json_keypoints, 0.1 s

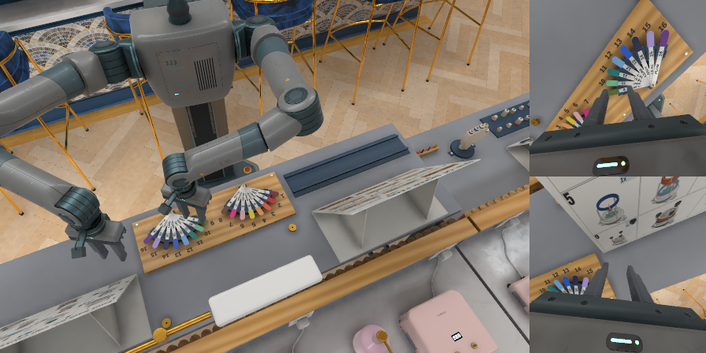R 604 -337 97, 7 -4 -100, -38 -92 1, 44. L 535 -97 73, 1 -1 -100, -55 -83 0, 44. Base. Camera 1054 -22 1067, -51 15 -85, 27 96 1
{"right": {"points": [595.7, -331.3, 216.4, 616.6, -307.2, 96.4, 592.4, -366.0, 97.3]}, "left": {"points": [534.3, -96.0, 193.4, 517.2, -123.4, 73.5, 552.6, -70.0, 73.4]}, "base": [0.0, 0.0, 0.000]}

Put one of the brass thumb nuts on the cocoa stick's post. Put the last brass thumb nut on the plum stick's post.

{"right": {"points": [627.9, -265.0, 209.4, 660.7, -251.3, 90.4, 620.2, -300.5, 90.6]}, "left": {"points": [555.6, -30.1, 193.4, 546.8, -60.4, 73.3, 564.5, 1.2, 73.6]}}
